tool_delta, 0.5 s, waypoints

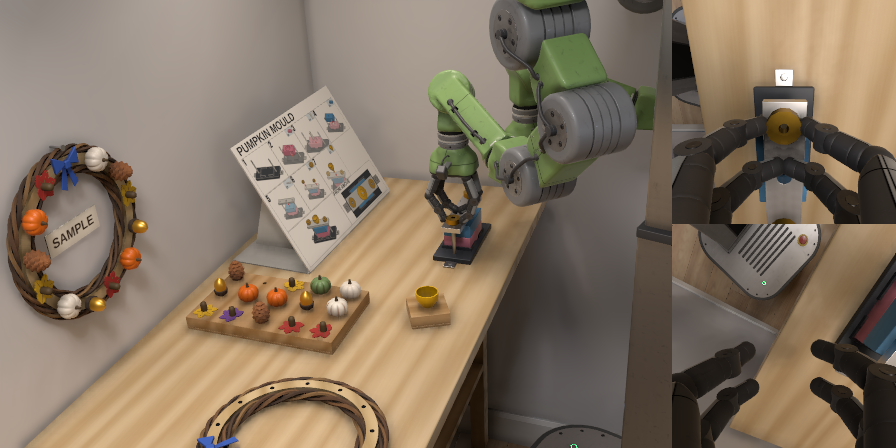R 335 713 1553, 0 100 0, -100 0 -10, 46, tips 18 -31 147, 18 31 147, -18 31 146, -18 -31 147. L 175 723 1473, 0 100 0, -90 0 43, 23, tips 19 19 146, 18 -20 146, -18 -6 142, -18 6 142. Base. Camera 818, -4 44 90, 100 9 0

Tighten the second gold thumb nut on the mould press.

R500500500500500500501t500500500i500500500m500500500r500500500 L512483500500500637486t500484494i500524490m500508496r500492496 B500500500
